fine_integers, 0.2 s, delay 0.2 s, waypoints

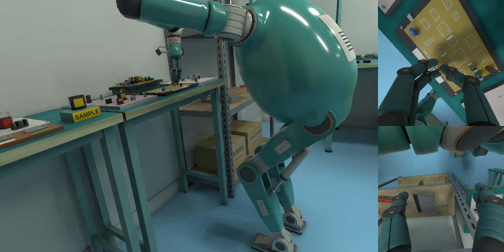R 220 -283 1035, 1 -1 -100, 0 100 -1, 126, tips 0 -75 146, 12 74 147, -12 74 147. L 391 216 851, 0 15 -99, 78 -62 -9, 1, tips 0 7 145, 12 -14 147, -12 -7 145. Base. Camera -321 1001 949, 62 -73 -29, -78 -61 -12
21993,-28281,103549,11,31343,-99,12610,0,-7489,14559,1152,7364,14674,-1152,7364,14674,39080,21601,85144,-27060,-13036,-1022,72,0,729,14511,1151,-1441,14668,-1152,-664,14463,0,0,0

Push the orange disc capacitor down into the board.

22077,-28201,103672,9,31411,-1,12610,0,-7487,14560,1151,7360,14675,-1152,7360,14675,39045,21526,84608,-27126,-13073,-1120,23,0,-71,14129,1151,-1475,14680,-1151,302,14018,-18,21,1
